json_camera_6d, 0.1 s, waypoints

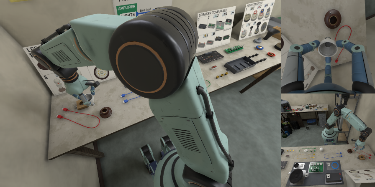R -273 23 535, 0 56 83, -54 69 -47, 50, tips 0 -33 146, 28 16 146, -29 17 147. Base. Head -23 56. Camera 587, 0 -56 -83
{"arm": {"position": [-0.273, 0.023, 0.535], "rotation": [0.840, 0.446, -0.308, -0.542, 0.695, -0.473], "gripper": 0.050, "thumb": [0.000, -0.033, 0.146], "index": [0.028, 0.016, 0.146], "middle": [-0.029, 0.017, 0.147]}, "base": [0.000, 0.000, 0.000], "head": [-0.401, 0.971]}

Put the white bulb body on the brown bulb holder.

{"arm": {"position": [-0.247, 0.030, 0.531], "rotation": [0.883, 0.383, -0.273, -0.470, 0.730, -0.497], "gripper": 0.035, "thumb": [0.000, -0.022, 0.143], "index": [0.014, 0.008, 0.141], "middle": [-0.015, 0.008, 0.141]}, "base": [0.000, 0.000, 0.000], "head": [-0.385, 0.969]}
